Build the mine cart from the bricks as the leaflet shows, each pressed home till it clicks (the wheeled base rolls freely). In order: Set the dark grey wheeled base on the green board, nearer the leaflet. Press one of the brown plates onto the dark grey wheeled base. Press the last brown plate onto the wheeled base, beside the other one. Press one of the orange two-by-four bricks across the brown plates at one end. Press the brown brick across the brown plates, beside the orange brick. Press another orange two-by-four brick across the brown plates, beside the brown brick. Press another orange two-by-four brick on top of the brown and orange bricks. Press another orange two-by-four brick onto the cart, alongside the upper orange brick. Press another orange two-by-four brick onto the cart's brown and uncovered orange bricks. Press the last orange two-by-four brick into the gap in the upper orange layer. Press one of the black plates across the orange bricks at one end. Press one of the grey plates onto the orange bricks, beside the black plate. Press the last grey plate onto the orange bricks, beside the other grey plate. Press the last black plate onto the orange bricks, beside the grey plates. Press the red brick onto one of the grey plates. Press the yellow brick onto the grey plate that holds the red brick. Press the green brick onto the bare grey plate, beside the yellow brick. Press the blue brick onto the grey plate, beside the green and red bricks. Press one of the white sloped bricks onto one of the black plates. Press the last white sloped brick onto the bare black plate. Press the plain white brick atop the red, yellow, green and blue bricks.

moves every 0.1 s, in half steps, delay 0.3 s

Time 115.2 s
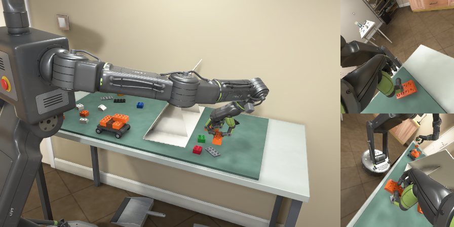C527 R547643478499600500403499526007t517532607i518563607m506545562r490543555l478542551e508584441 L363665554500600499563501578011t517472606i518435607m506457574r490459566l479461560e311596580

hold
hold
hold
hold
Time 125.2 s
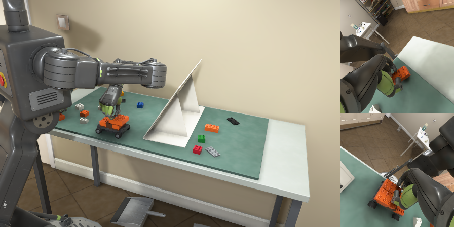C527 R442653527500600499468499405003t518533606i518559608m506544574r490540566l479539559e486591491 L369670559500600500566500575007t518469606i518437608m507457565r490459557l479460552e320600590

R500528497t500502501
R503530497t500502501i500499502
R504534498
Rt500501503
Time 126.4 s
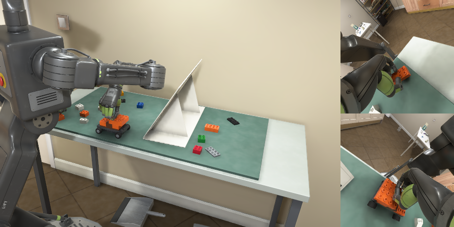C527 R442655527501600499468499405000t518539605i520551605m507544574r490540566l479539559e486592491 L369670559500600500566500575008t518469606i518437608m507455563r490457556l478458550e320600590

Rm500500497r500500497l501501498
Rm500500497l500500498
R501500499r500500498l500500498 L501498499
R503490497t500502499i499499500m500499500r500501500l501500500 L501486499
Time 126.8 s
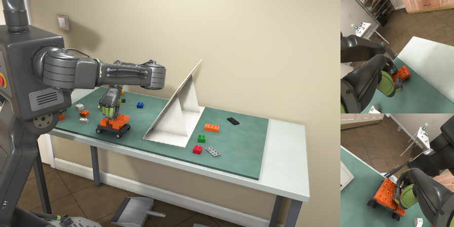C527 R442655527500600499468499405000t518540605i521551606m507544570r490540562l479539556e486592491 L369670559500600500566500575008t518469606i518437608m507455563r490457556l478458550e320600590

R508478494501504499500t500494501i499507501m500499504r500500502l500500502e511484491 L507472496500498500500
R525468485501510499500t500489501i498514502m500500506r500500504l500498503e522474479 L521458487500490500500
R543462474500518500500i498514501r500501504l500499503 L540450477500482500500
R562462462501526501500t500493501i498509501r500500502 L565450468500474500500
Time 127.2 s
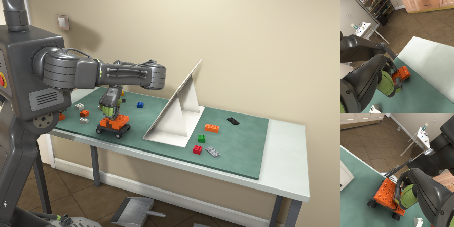C527 R442654527500600499468499405000t518540605i520551606m507544568r490541561l479540555e487591490 L369668559500600500565500576008t518469606i518437608m507455563r490457556l478458550e320599591

R574468456500532500500r500500502l500500501 L582454462500466500500
R574472459500532500500l500500501 L589458460500464500500
R567476464500528500500 L591462459500464500500
R554482468500522500500l500501501e521482446 L592466457499470499500e577508506
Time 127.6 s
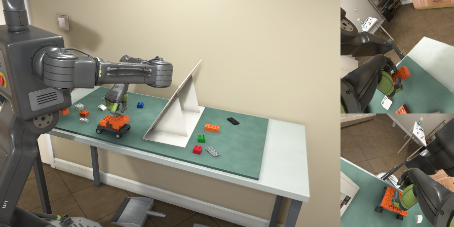C527 R451647522501600500456500410010t518530606i518565607m507544574r490541565l479539558e493587482 L378660555500600500555500583008t518469606i518437608m507455563r490457556l478458550e325599592

R540488475499518499500 L592470454499480499500
R525496485499512499500 L593476453
R514504491500506500500 L595482451
L589486455501506499500
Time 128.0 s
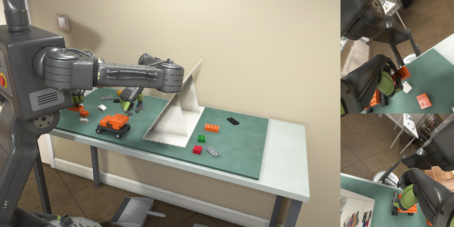C527 R467642513500600500436500423011t518529606i517566608m507544574r490540566l478539559e501583464 L400650545499600500531500595008t518469606i518437608m507455563r490457556l478458550e346602594

L579490459501508499500
L565494465499508499500
L550498473499506499500
R497498500 L529502483500504497500
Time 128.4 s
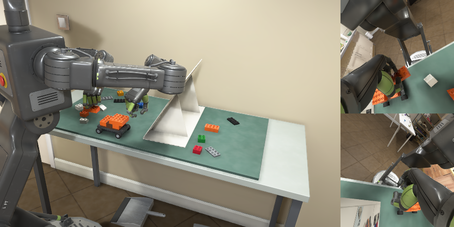C527 R470642512500600500433500426011t518529606i517566608m507544574r490540566l478539559e501583462 L419647536499600500531500595008t518469606i518437608m507455563r490457556l478458550e364604591

L514506491
hold
hold
hold
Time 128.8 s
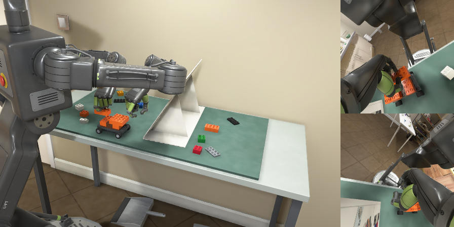C527 R470642512500600500433500426011t518529606i517566608m507544574r490540566l478539559e501583462 L431647530499600500535500594008t518469606i518437608m507455563r490457556l478458550e377605585

hold
hold
R496498502 L496500502
hold
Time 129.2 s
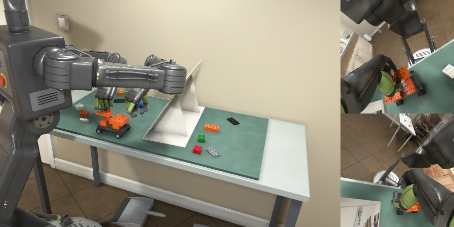C527 R470642512500600500433500426011t518529606i517566608m507544574r490540566l478539559e501583462 L431648530500600500535500594008t518469606i518437608m507455563r490457556l478458550e378605585

hold
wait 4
L497502500501504501500
L497508500e507496498
L497516500501504501500
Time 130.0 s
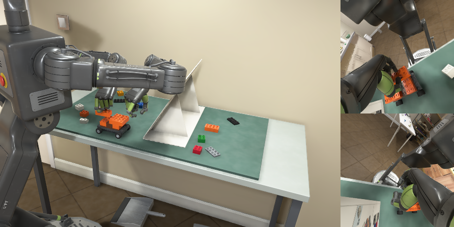C527 R470642512500600500433500426011t518529606i517566608m507544574r490540566l478539559e501583463 L431648530500600500535500594008t518469606i518437608m507455563r490457556l478458550e377605585

L497522500
L499522501
L501514501
L501508501
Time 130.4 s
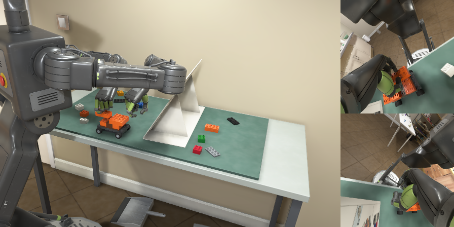C527 R470642512500600500433500426011t518529606i517566608m507544574r490540566l478539559e501583463 L431650530499600501538500593008t518469606i518437608m507455563r490457556l478458550e378605585

L500506500
L499506499
L499506499
L497504500
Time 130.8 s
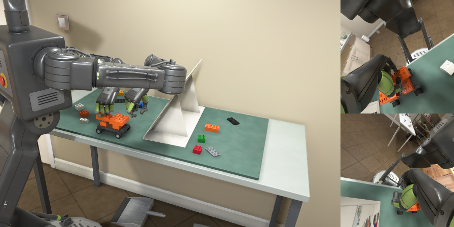C527 R470642512500600500433500426011t518529606i517566608m507544574r490540566l478539559e501583463 L432654531499600501538500593008t518469606i518437608m507455563r490457556l478458550e378607584

L497502500
hold
hold
hold
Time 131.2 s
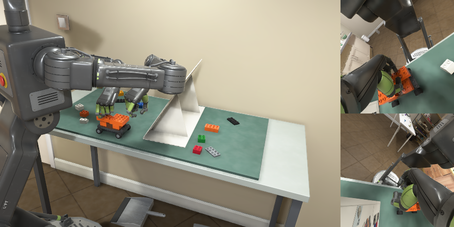C527 R470642512500600500433500426011t518529606i517566608m507544574r490540566l478539559e501583463 L432655531499600501538500593008t518469606i518437608m507455563r490457556l478458550e378607584

L497508500
L494516500
L494522500
L494526500
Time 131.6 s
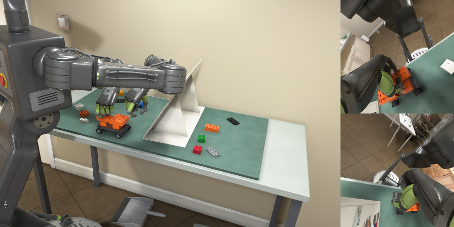C527 R470642512500600500433500426011t518529606i517566608m507544574r490540566l478539559e501583463 L432655531499600501538500593008t518469606i518437608m507455563r490457556l478458550e378607584

L494530500
L494532500501500501500
L494532500
L494528500
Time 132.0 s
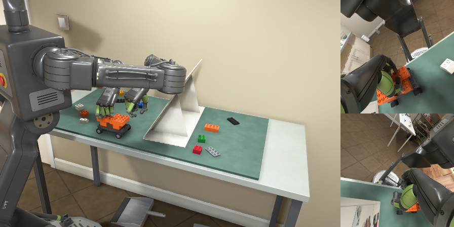C527 R470642512500600500433500426011t518529606i517566608m507544574r490540566l478539559e501583463 L432656531500600500538500593008t518469605i518436606m507455563r490457556l478458550e378608583

L494518500
L494506500
L496500499500500500500
L496496499
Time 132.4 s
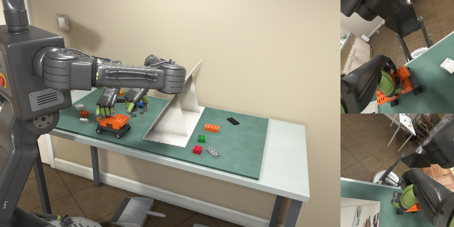C527 R470642512500600500433500426011t518529606i517566608m507544574r490540566l478539559e501583463 L432657531499600501538500593008t518469604i518436605m507455563r490457556l478458550e378608583

hold
L497498500
hold
L499498499
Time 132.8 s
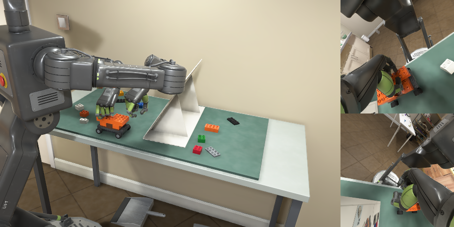C527 R470642512500600500433500425011t518529606i517566608m507544574r490540566l478539559e501583463 L431656531499600501538500593008t518469606i518437607m507455563r490457556l478458550e378608583

hold
hold
hold
hold
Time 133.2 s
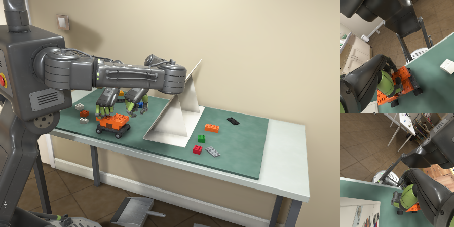C527 R470642512500600500433500426011t518529606i517566608m507544574r490540566l478539559e501583463 L431656531499600501538500593008t518469606i518437607m507455563r490457556l478458550e378608583

R497484497 Lt501494497i501506497
R496470493500502500500 L497494500t500498499i500502499
R495462473500504500500 L496484502t500501500i500499500
R491460448500508500500 L493474507499496499500t500503500i500497500
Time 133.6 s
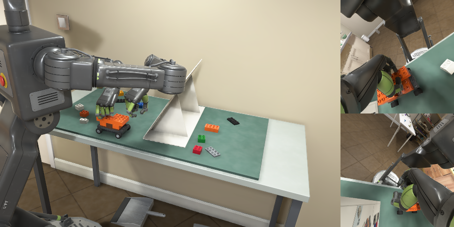C527 R470642512500600500433500426011t518529606i517566608m507544574r490540566l478539559e501582463 L432656531499600501538500593008t518469606i518437607m507455563r490457556l478458550e378608583

R487470420500512500500 L480466525499488499500
R484486400500514500500e508488401 L466462545500480500500m500501503r500501502l500501502e446476534
R482496393499516501500 L453462565500472500500m500501506r500501504l500501503e425472539
R485498393499518501500 L446464581500468500500r500503505l501502506e404474539
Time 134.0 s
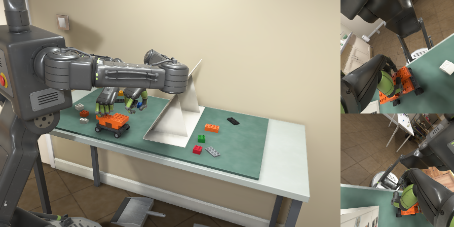C527 R469635506500600500431500428011t518529606i517566608m507544574r490540566l478539559e503580456 L431653531499600500537500593009t518470606i518436607m507455563r490457556l478458550e377607584

R499506395499518501500 L441468587500464500500m500500506r500501506l500501504e395474530
R519518406499518499500 L439468588500464500500m500500506l500500502e395470522
R553534435499516499500 L439468588500464500500r500499503l500500502
R579548465499512501500 L442468585500464500500r500500502
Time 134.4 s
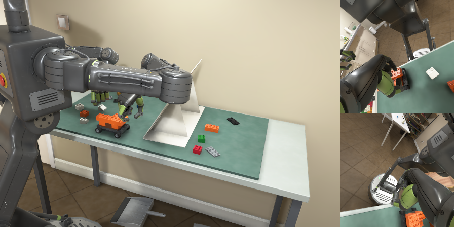C527 R466634481500600500421500438011t518529606i517566608m507544574r490540566l478539559e501578424 L421644547500600500514500599012t518472606i518434607m507456568r490460560l478460555e354600594

R591552484499510501500 L446472581501466501500r500500502
R595554493499510499500 L450474574501470501500l500500502
R595554495499510499500 L457480561500474500500r500500501
R593552494500510497500 L466486545500480500500
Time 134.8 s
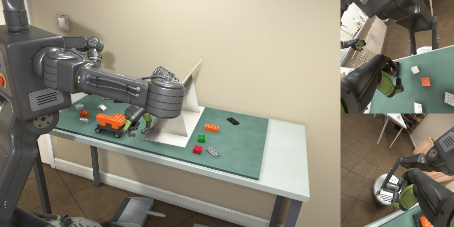C527 R477641469500600500415500447011t518529606i517566608m507544574r490540566l478539559e497578413 L409638564500600500490500599012t518472606i518434607m507456574r490459564l478460557e337595596

R588548494500508497500 L477496528501488501500l501501501
R581546496501508499500 L488502516501494501500
R565540498501506499500 L495504506
R548532498500504497500
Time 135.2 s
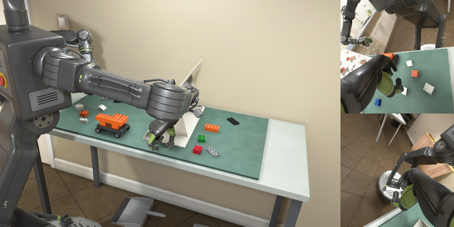C527 R498653467499600499411499454011t518529606i517566608m507544574r490540566l478539559e498581415 L400634578500600500470500595012t518472606i518434607m507456574r490460566l478460559e323590594

R530522500e508504527 L499498499500500500500
R513516501
hold
R499500499500500500500
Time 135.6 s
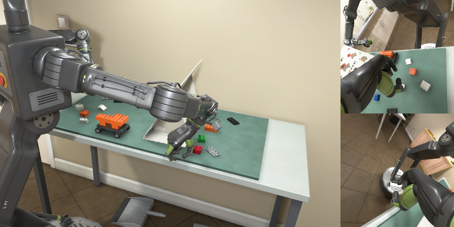C527 R514663466500600500409500459011t518529606i517566608m507544574r490540566l478539559e500585423 L399635580499600500467500594012t518472606i518434607m507456574r490460566l479461560e321590594

hold
hold
hold
hold
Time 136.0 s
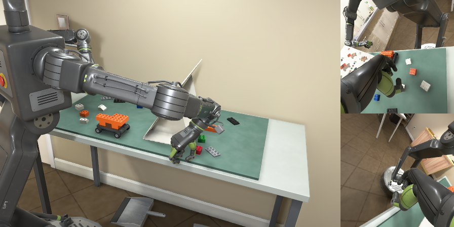C527 R515665466500600500409500459011t518529606i517566608m507544574r490540566l478539559e500585424 L399634580500600500467500594012t518472606i518434607m507456574r490460566l479461560e321590594

B500498503
B500493510
B500485522
B501477534
B501470544
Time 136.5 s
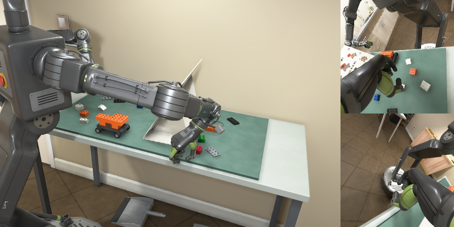C527 R516665467500600500409500458011t518529606i517566608m507544574r490540566l478539559e502585425 L398635580500600500467500594012t518472606i518434607m507456574r490460566l479461560e320590592

L503498494 B502464552
B502459560
B503454567
B503451572
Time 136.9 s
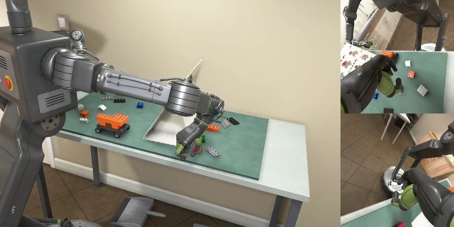C527 R522664474500600500414500450011t518529606i517566608m507544574r490540566l478539559e512585430 L395635576500600500458500591012t518472606i518434607m507456574r490460566l479461560e317590581

B504449576
B504448577
B504448576
B503450574
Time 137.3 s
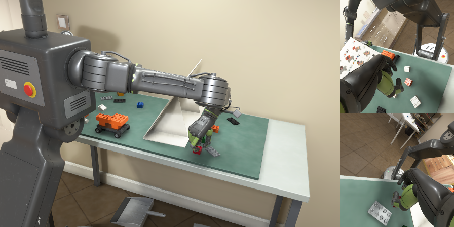C527 R535664491500600500425500433011t518529606i517566608m507544574r490540566l478539559e534585446 L390635565500600500441500580012t518472606i518434607m507456574r490460566l479461560e312590555

B503453571
B503456565
B503461558
B502467549
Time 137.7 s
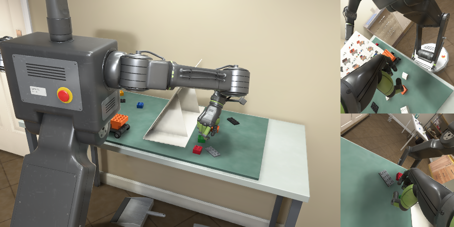C527 R547665516500600500445500416011t518529606i517566608m507544574r490540566l478539559e558585475 L388635550499600500422500562012t518472606i518434607m507456574r490460566l479461560e315590516

B501473540
B500480530
B500488519
B500495507
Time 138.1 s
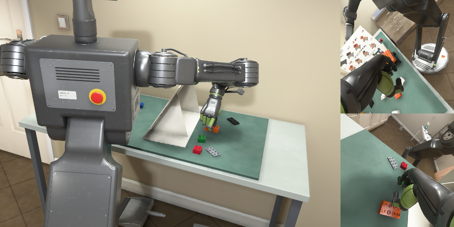C527 R550665532500600500459500409011t518529606i517566608m507544574r490540566l478539559e566585491 L388635541499600500413500549012t518472606i518434607m507456574r490460566l479461560e320590500

hold
hold
hold
hold
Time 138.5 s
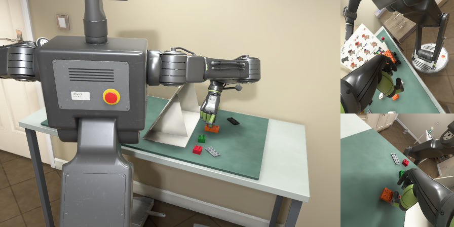C527 R551665539500600500465500406011t518529606i517566608m507544574r490540566l478539559e570585498 L388635537499600500410500544012t518472606i518434607m507456574r490460566l479461560e323590492

hold
hold
hold
hold
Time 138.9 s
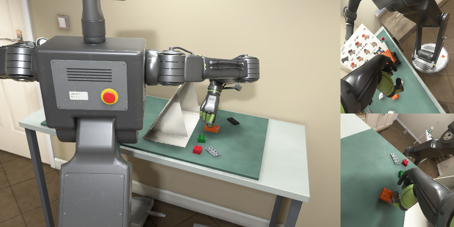C527 R550665539500600500465500406011t518529606i517566608m507544574r490540566l478539559e570585498 L387635537500600500410500544012t518472606i518434607m507456574r490460566l479461560e323590492

R492498502500498500500 L492498492500498500500
R486498505 L487498486
R486496505500498500500 L487498486500498500500
R488496502500498500500 L490496490500496500500
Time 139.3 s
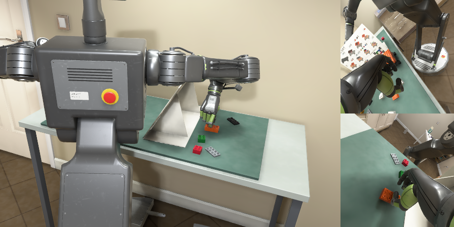C527 R550665539500600500465500406011t518529606i517566608m507544574r490540566l478539559e569585499 L387635537499600500410500543012t518472606i518434607m507456574r490460566l479461560e322590491

L494498494
hold
L500498498
hold
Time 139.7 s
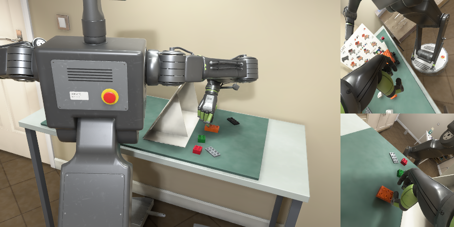C527 R548665540500600500466500406011t518529606i517566608m507544574r490540566l478539559e569586500 L385634535499600500409500542012t518472606i518434607m507456574r490460566l479461560e321589489

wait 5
R504502506500498500500
R510506512500496500500
R515510515502496500500
R517514517502496500500
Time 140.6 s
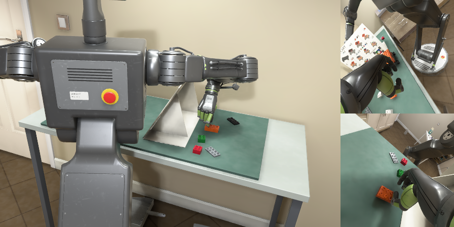C527 R548665540500600500466500406011t518529606i517566608m507544574r490540566l478539559e569586500 L385634535499600499409500542012t518472606i518434607m507456574r490460566l479461560e321589489

R512514512
R504514506
R500512500
R500510498
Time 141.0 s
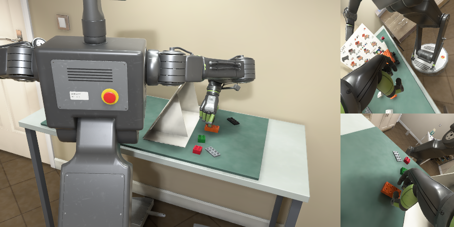C527 R551668544500600500469500405011t518529606i517566608m507544574r490540566l478539559e566588503 L385634535499600499409500542012t518472606i518434607m507456574r490460566l479461560e321589489

hold
hold
hold
Rt500505500i501496501
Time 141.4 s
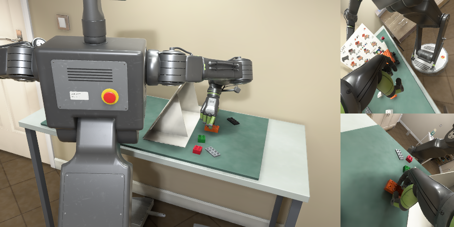C527 R551670544500600500469500405011t518529606i517566607m507544574r490540566l478539559e565589504 L385634535499600499409500542012t518472606i518434607m507456574r490460566l479461560e321589489

hold
Ri501496501
Rt500501499i500498499
Rt500504497i500496497m500500497r500500497l501500498
Rt501507496i501494496
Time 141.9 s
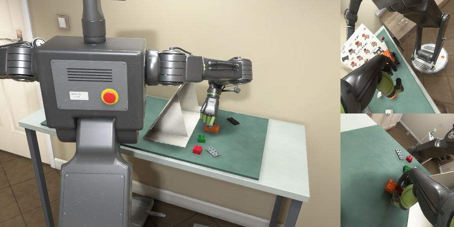C527 R551670544500600500469500405007t518531607i518564608m507544574r490540566l478539559e565589504 L385634535500600499409500542012t518472606i518434607m507456574r490460566l479461560e321589489

Ri501494497m500500497r500500497l501500497
Ri501494498m500500497r500500497
Ri501493498m500500497r500500497l501500498
Rm500500497r500500497l500500498
